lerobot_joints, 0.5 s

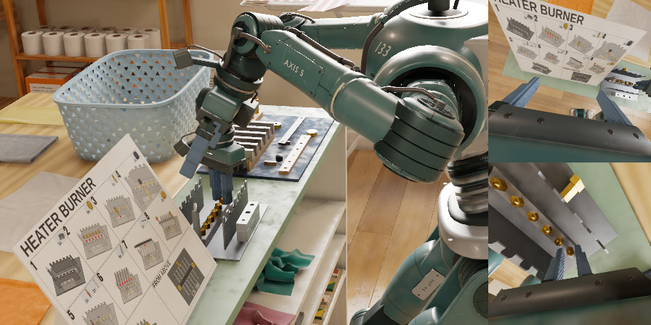R joints 85 23 -101 93 84 -78 15, 455 -63 43, 0 0 -100, 82 -57 0, 21. L joints 0 102 27 128 98 -82 39, 386 336 313, 47 -3 -88, -7 -100 -1, 110. Torso joints 374. Base. Camera 88 1441 792, 19 -90 -40, -98 -18 -5
{"right_j1.pos": 84.5, "right_j2.pos": 23.1, "right_j3.pos": -100.7, "right_j4.pos": 92.9, "right_j5.pos": 84.4, "right_j6.pos": -77.5, "right_j7.pos": 15.3, "right_grip.pos": 19, "left_j1.pos": 0.2, "left_j2.pos": 101.7, "left_j3.pos": 26.9, "left_j4.pos": 128.2, "left_j5.pos": 98.4, "left_j6.pos": -81.5, "left_j7.pos": 39.2, "left_grip.pos": 100, "t1.pos": 374.1, "forward.pos": 0.0, "left.pos": 0.0, "turn_left.pos": 0.0}

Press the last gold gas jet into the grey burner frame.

{"right_j1.pos": 84.4, "right_j2.pos": 23.3, "right_j3.pos": -100.6, "right_j4.pos": 93.0, "right_j5.pos": 84.3, "right_j6.pos": -77.1, "right_j7.pos": 15.2, "right_grip.pos": 0, "left_j1.pos": 0.2, "left_j2.pos": 101.6, "left_j3.pos": 26.9, "left_j4.pos": 128.2, "left_j5.pos": 98.4, "left_j6.pos": -81.6, "left_j7.pos": 39.2, "left_grip.pos": 100, "t1.pos": 374.1, "forward.pos": 0.0, "left.pos": 0.0, "turn_left.pos": 0.0}
